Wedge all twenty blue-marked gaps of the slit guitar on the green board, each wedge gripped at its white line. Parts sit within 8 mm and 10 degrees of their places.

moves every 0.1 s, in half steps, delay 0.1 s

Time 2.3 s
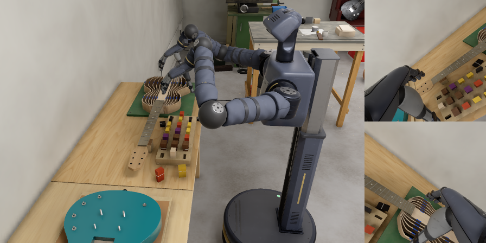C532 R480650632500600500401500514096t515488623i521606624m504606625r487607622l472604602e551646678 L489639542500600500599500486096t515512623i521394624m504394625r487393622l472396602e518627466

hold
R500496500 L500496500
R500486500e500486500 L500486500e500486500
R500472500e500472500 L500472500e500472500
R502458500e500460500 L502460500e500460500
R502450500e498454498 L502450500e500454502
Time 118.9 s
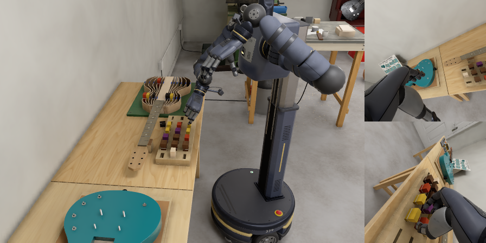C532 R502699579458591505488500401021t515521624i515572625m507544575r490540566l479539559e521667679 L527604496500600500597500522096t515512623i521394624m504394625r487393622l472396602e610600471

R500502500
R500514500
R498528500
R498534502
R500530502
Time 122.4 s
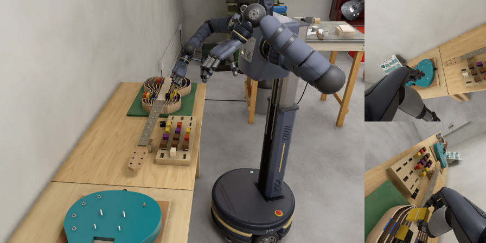C532 R484681645458591505488500401015t515526624i515568625m507545563r490543556l478542551e540621736 L527604496500600500597500522096t515512623i521394624m504394625r487393622l472396602e611600471

R492516533
R497506512
hold
hold
hold
hold
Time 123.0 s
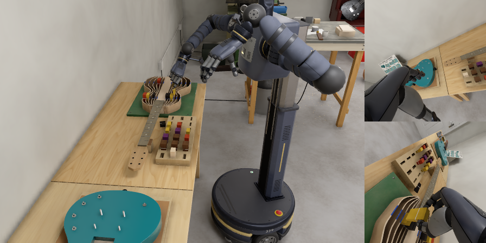C532 R482684654458591505488500401015t515526624i515568625m507545563r490543556l478542551e544616739 L527604496500600500597500522096t515512623i521394624m504394625r487393622l472396602e611600471

R500522500498498502500t501519495i503480494
R500544500t501520494i503479493
R500554500500498502500t501521494
R500550500t502521494
R500544502
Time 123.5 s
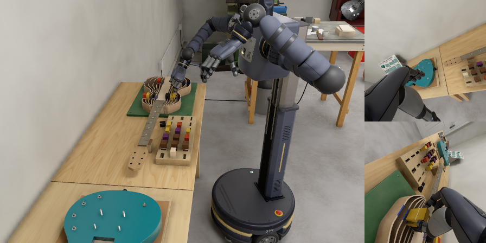C532 R481691654457590504489499401015t515526624i515567625m507545563r490543556l478542551e543619738 L527604496500600500597500522096t515512623i521394624m504394625r487393622l472396602e610600471

R501536506
R501532508
R503530506
R500518504
R500506502
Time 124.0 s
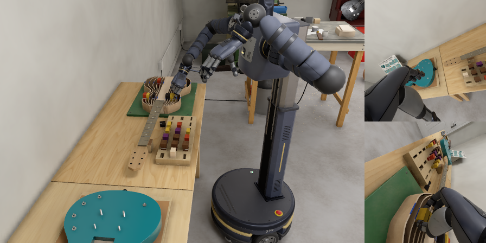C532 R482702655457590504489499401015t515526624i515567625m507545563r490543556l478542551e543623737 L527604496500600500597500522096t515512623i521394624m504394625r487393622l472396602e610600471

hold
hold
R500500500
R500494500
R500494500
hold
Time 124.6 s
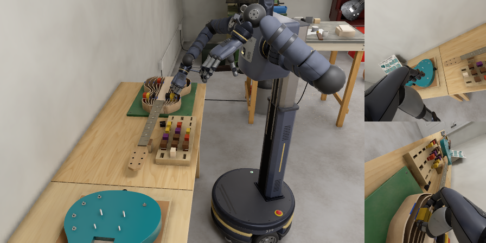C532 R482701655457590504489500401015t515526624i515567625m507545563r490543556l478542551e543623737 L527604496500600500597500522096t515512623i521394624m504394625r487393622l472396602e611600471

hold
R502498500t501516496i503484496
R500496500t500506499i501495499
R500472500t500499500i500501500
R502442496t500498500i500502500
R504424477t500497500i500503500
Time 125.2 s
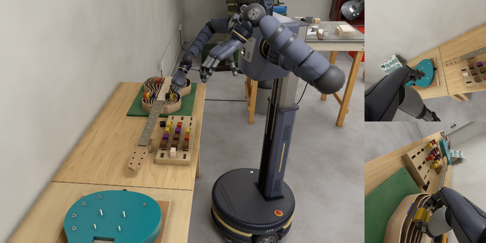C532 R481697655457590504489499401017t516525625i515569625m507545563r490543556l478542551e543622737 L526604496500600500597500522096t515512623i521394624m504394625r487393622l472396602e610600471

R505430457t500492500i500507500m500499503r500498502l500499502
R506458429m500499507r500499504l500499503
R508488407t499499500i500500501m500498507r500498507l501498506
R509506396i500498500m500500506l500499504e443584444
R506508395500502500500i500497500m499500505r500500504
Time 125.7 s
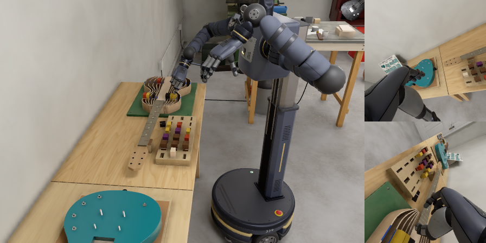C532 R483686641457590504490500401025t516518624i515575625m507543569r490542560l478541554e538627734 L527604496500600500597500522096t515512623i521394624m504394625r487393622l472396602e611600471

R508508394t500502500r500500502l500500502
R511510396r500500502
R511510396500500500500r500500502
R511508396r500500502l500500501
R511508396r500499501
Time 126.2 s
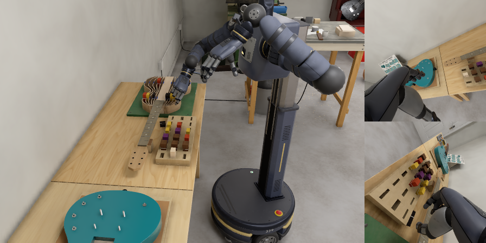C532 R486689610457590505488500401021t515522625i515572625m506543574r490541565l478540558e524649712 L527604496500600500597500522096t515512623i521394624m504394625r487393622l472396602e610600471

R509510398r500499501l501500501
R509516398500500498500
R510524406
R508538431l500499501
R505546459
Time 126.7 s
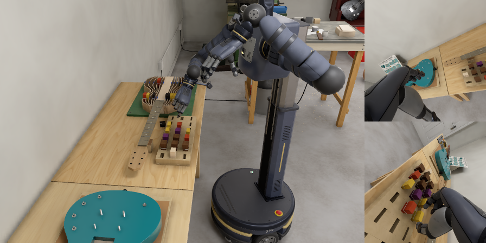C532 R488693584459591505488500401021t515522625i515572625m506543574r490540566l479540559e517661685 L527604496500600500597500522096t515512623i521394624m504394625r487393622l472396602e610600471

R502532486
hold
hold
R500500500
R500502498
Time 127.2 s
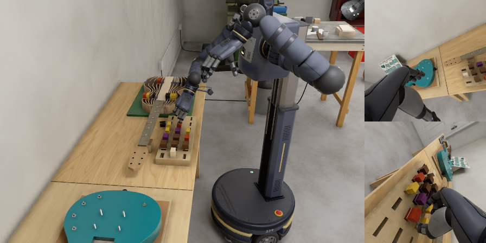C532 R489699581458591505488500401021t515522625i515572625m506543574r490540566l479539560e519664681 L527604496500600500597500522096t515512623i521394624m504394625r487393622l472396602e610600471

R498514500500502502500
R498528500
R500534500
R500532500
R500520500
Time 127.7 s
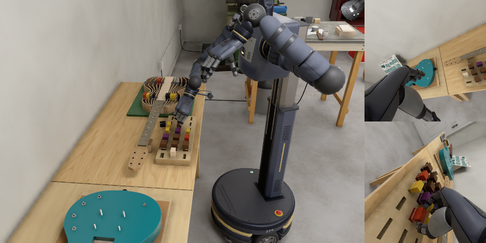C532 R488704580458590505487500401021t515522625i515572625m506543574r490540566l479539560e520666680 L527604496500600500597500522096t515512623i521394624m504394625r487393622l472396602e610601471

hold
hold
Rt500504500i500496500
Rt500508500i500492500
Rt500505499i500495499r500500499
